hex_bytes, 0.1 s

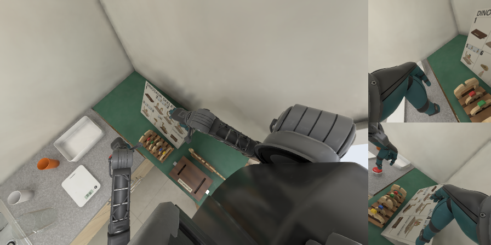R -24 640 206, 0 100 0, -77 0 64, 96, tips 15 -12 123, 21 106 124, 4 106 125, -13 107 122. L -311 727 102, 0 100 0, 76 0 -65, 36, tips 15 -7 124, 15 -73 125, 6 -44 74, -10 -41 66. Base. Camera 977, 0 95 31, 100 0 0

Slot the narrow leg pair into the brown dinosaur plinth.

8008008008008008000008008008008008008008008008008008008008CC893882800800800C218007DF7FF8017DA801800800800800800800800800800
